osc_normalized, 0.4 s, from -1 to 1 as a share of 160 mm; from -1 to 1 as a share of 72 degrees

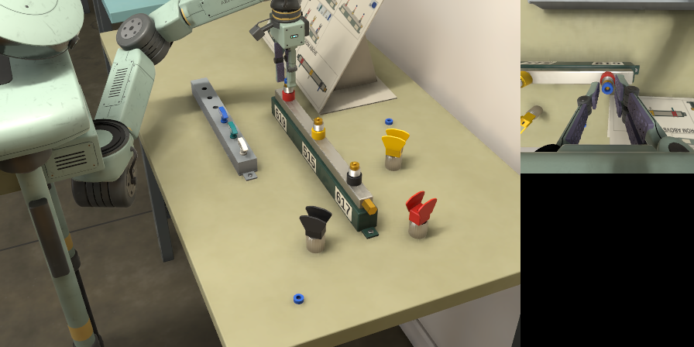R 691 145 134, 0 0 -100, 1 100 0, 25. Base. Camera 170 -1153 921, 25 75 -61, 93 -35 -5

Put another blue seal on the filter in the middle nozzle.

[0.085, -0.038, 0.157, 0.000, 0.000, 0.000, 0.39, 0.000, 0.000, 0.000]
